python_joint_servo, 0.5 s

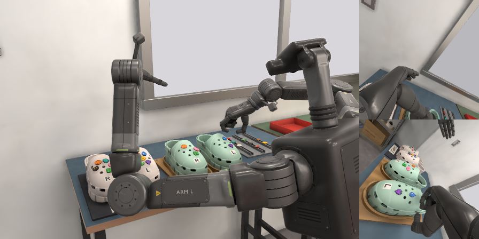R joints 126 53 -92 122 86 -52 15, 500 -92 123, 27 4 -96, 51 84 18, 16, tips 17 25 106, 18 69 108, 6 43 74, -10 40 65, -21 39 59. L joints 91 47 -14 99 82 -82 76, 564 232 359, 21 -90 -38, -98 -21 -3, 96, tips 15 12 123, 21 -106 124, 4 -106 125, -13 -107 122, -28 -104 102. Torso joints 122. Base. Camera -279 761 509, 76 -58 -27, -61 -79 -3
right.servo_j([2.201, 0.923, -1.598, 2.131, 1.501, -0.909, 0.256])
right.gripper.move(0.016)
right.move_thumb(0.017, 0.025, 0.106)
right.move_index(0.018, 0.069, 0.108)
right.move_middle(0.006, 0.043, 0.074)
right.move_ring(-0.010, 0.040, 0.065)
right.move_little(-0.021, 0.039, 0.059)
left.servo_j([1.583, 0.822, -0.249, 1.724, 1.433, -1.429, 1.326])
left.gripper.move(0.096)
left.move_thumb(0.015, 0.012, 0.123)
left.move_index(0.021, -0.106, 0.124)
left.move_middle(0.004, -0.106, 0.125)
left.move_ring(-0.013, -0.107, 0.122)
left.move_little(-0.028, -0.104, 0.102)
torso.move(0.122)
base.move(0.000, 0.000, 0.000)

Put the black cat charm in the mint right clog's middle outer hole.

right.servo_j([2.030, 1.034, -1.542, 1.759, 2.090, -1.111, -0.761])
right.gripper.move(0.018)
right.move_thumb(0.017, 0.024, 0.107)
right.move_index(0.018, 0.070, 0.108)
right.move_middle(0.006, 0.044, 0.075)
right.move_ring(-0.010, 0.040, 0.066)
left.servo_j([1.588, 0.821, -0.250, 1.722, 1.433, -1.431, 1.326])
torso.move(0.121)
